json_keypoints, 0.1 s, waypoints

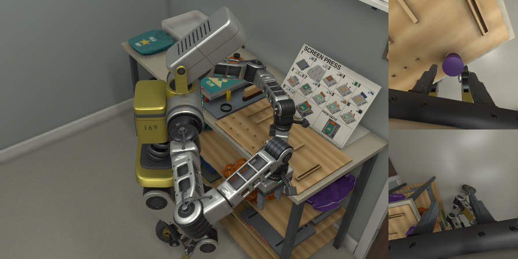R 298 -389 1056, 0 0 -100, -83 -56 0, 60. L 412 -24 906, 0 0 -100, -22 -98 0, 61. Base. Camera 52 -1179 2051, 2 75 -66, 100 -3 -1
{"right": {"points": [298.8, -388.7, 1175.8, 331.5, -366.6, 1055.7, 265.2, -411.0, 1055.9]}, "left": {"points": [412.0, -23.6, 1026.0, 403.6, -63.0, 906.0, 421.4, 15.6, 906.0]}, "base": [0.0, 0.0, 0.000]}

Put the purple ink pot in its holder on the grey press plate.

{"right": {"points": [298.9, -388.7, 1175.8, 331.4, -366.5, 1055.6, 265.3, -411.1, 1056.0]}, "left": {"points": [411.6, -23.9, 992.3, 402.8, -63.0, 872.3, 420.0, 15.7, 872.4]}}
